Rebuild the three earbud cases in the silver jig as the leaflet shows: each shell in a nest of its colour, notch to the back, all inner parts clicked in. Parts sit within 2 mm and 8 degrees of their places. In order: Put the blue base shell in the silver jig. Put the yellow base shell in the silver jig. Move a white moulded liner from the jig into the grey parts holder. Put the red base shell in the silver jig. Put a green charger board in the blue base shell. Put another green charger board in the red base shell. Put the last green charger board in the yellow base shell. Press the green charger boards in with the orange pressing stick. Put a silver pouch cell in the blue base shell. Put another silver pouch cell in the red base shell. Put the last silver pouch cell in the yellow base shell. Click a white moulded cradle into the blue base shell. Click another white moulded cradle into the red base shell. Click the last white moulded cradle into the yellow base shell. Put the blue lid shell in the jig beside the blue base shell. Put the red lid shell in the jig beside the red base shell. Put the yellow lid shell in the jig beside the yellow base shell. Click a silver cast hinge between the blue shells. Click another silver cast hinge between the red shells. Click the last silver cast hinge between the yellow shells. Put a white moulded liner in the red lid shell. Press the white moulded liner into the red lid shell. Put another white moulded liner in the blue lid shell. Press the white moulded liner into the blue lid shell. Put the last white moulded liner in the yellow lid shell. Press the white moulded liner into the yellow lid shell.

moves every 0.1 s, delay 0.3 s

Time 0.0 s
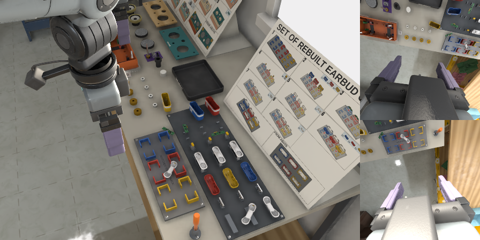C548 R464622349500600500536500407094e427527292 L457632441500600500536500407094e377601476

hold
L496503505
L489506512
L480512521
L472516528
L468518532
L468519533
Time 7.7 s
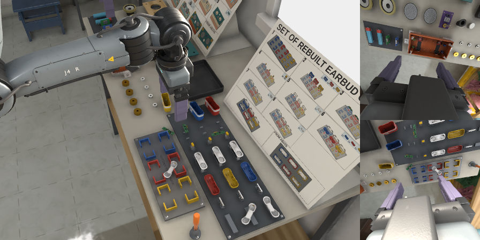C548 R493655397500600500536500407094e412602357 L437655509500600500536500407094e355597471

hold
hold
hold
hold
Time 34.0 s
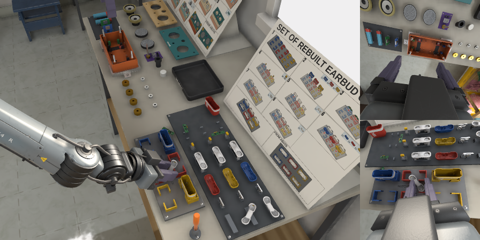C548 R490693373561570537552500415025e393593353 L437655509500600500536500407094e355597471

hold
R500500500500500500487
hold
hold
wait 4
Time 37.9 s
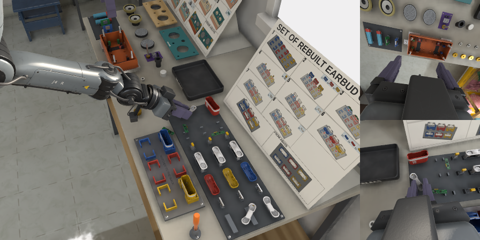C548 R502694425573565521536490407017e405601374 L437655509500600500536500407094e355597471

hold
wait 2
R502488501501502502500
R504476501504506506507
R507477502509512512500e496499499
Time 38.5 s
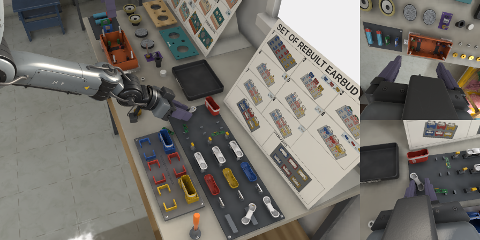C548 R502694425573565521536490407025e406601374 L437655509500600500536500407094e355597471

R511484504513518518500e509504499
R514490504514522521500e517506506
R515494505513524521500e523507509
R514497504511525521500e526508514
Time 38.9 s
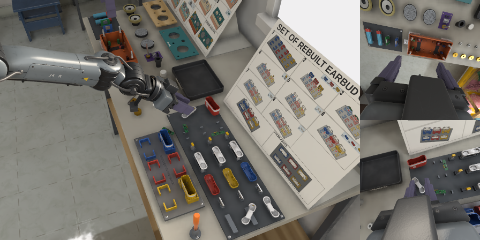C548 R504687426568571519527500404025e403600374 L437655509500600500536500407094e355597471

R513499503510526521500e529508515
R513500504508527520500e533507514
R513500504506527519500e536505515
R513500504504527519500e538502518
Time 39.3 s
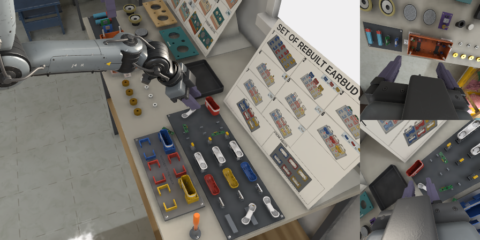C548 R510684428548587513487522403032e412603378 L437655509500600500536500407094e355597471

R513501504503528519500e541501517
R513501505501528517500e543499515
R512503503499526516500e541496515
R509505502499520512500e533495512
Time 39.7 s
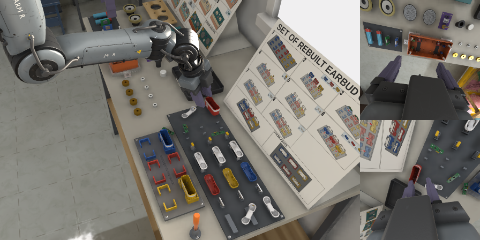C548 R516684429525597507443520421032e428605385 L437655509500600500536500407094e355597471

R506507502499514508500e522496508
R502505501499507504500
hold
R500500500500500500500
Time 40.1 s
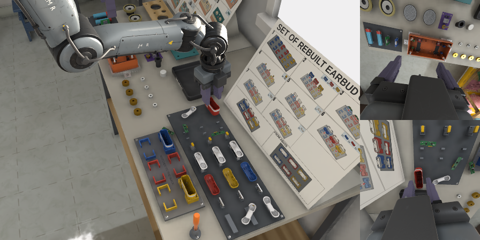C548 R521685431503600502414504449032e445604392 L437655509500600500536500407094e355597471

hold
R500501500
R500506500
R500510500
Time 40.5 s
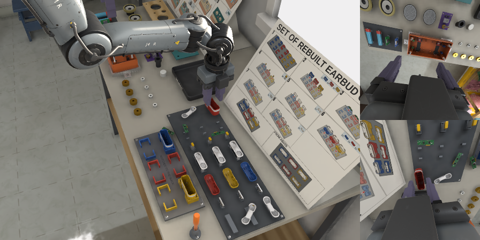C548 R521686431500600501411500455032e448603393 L437655509500600500536500407094e355597471

R499511500e502500499
R499510501e502501497
R500506500
hold
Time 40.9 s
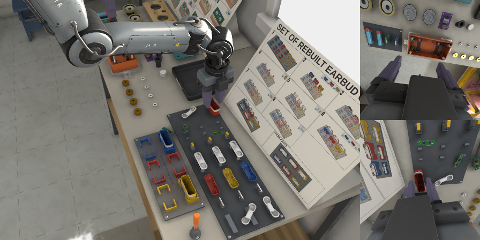C548 R521689431500600501411500454032e448603394 L437655509500600500536500407094e355597471

R500500500
R500500499500500500484
hold
R500500500
hold
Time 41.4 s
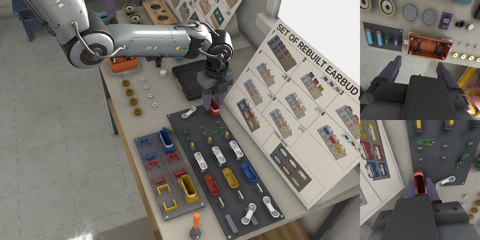C548 R521691431500600501411500454032e449603393 L437655509500600500536500407094e355597471

hold
hold
hold
R500500500500500500494
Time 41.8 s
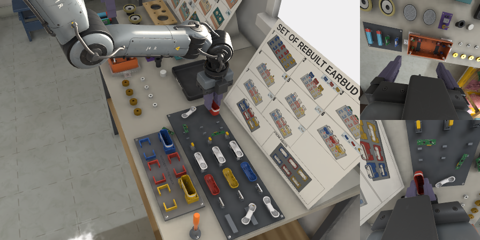C548 R521691431500600501411500454021e449603393 L437655509500600500536500407094e355597471

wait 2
R498488495500501500500
R494476488
R486478474500501500500
R480485462500502500500
R476493454499503500500
R475498453499503501500
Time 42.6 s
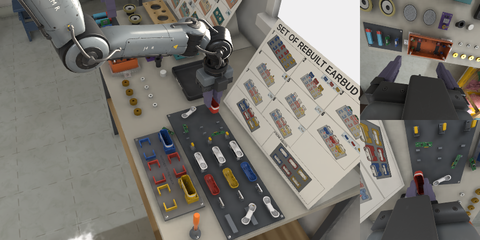C548 R520686429500600501411500455021e446604390 L437655509500600500536500407094e355597471

R475500453500502501500
R476501452500502500500
R475501452499503500500
R476501455499503500500
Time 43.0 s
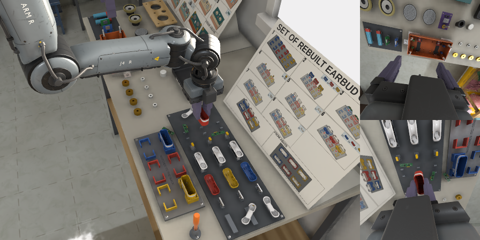C548 R510682410500600500409500458021e432606377 L437655509500600500536500407094e355597470

R480502461500502500500
R484503468500502500500
R488506478
R493508487
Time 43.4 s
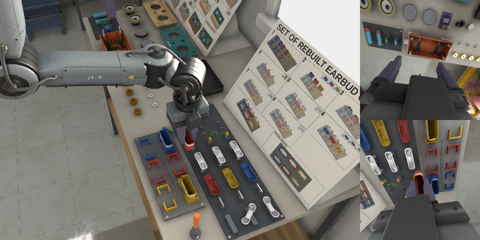C548 R500682390500600500408500462021e416604373 L437655509500600500536500407094e355597470

R497506494
hold
hold
R500500500
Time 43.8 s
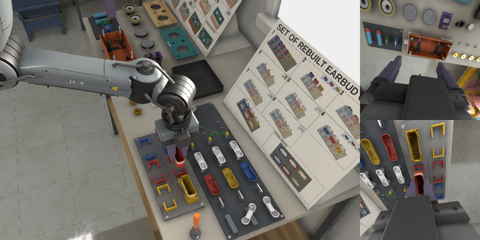C548 R494684379500600501407500464021e410602377 L437655509500600500536500407094e355597471

hold
Re498500491
Re497500486
Re498500488
hold
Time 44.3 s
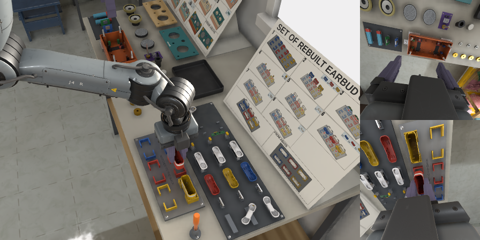C548 R494685379500600500407500464021e409602377 L437655509500600500536500407094e355597471

R500504501e500500494
R500509501
R500510499
R500509501
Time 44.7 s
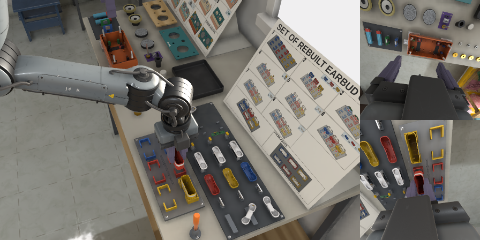C548 R494685378500600500407500463021e409602372 L437655509500600500536500407094e355597471

R500507500
R500505498500500500510
R500503498500500500508
hold
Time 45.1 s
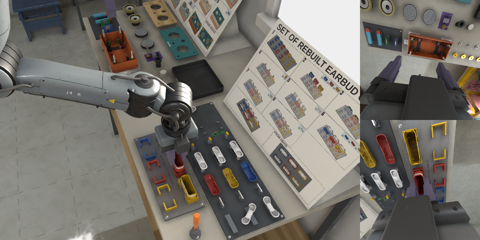C548 R494689379500600500407500464021e410602371 L437655509500600500536500407094e355597471

hold
hold
hold
hold
